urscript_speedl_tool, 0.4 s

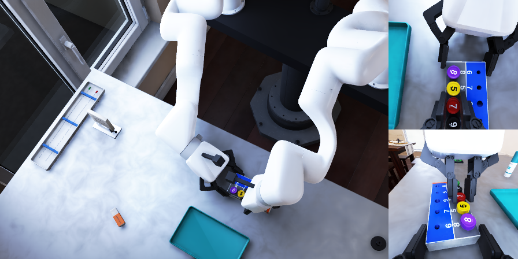R -65 1282 388, 73 38 -57, -60 -6 -80, 72. L -11 1248 333, -36 91 19, 46 0 89, 20. Camera 1307, -13 91 40, 99 14 0

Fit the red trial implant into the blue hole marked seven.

speedl(in_tool([0.000, 0.000, 0.000, 0.00, 0.00, 0.00]), a=5) # right
rq_move(66) # right
speedl(in_tool([0.019, -0.001, -0.041, 0.00, 0.00, 0.00]), a=5) # left
rq_move(255) # left
